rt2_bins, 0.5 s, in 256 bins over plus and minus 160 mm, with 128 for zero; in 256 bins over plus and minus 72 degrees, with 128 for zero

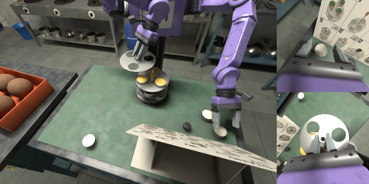R 469 -111 252, 28 -42 -86, -83 -56 1, 24. L 745 255 91, 71 6 -70, 8 -100 0, 72. Camera 979 -84 613, -63 -4 -78, -1 100 -5

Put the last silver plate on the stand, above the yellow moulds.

0 145 165 120 128 129 135 255 128 128 128 128 128 128 59
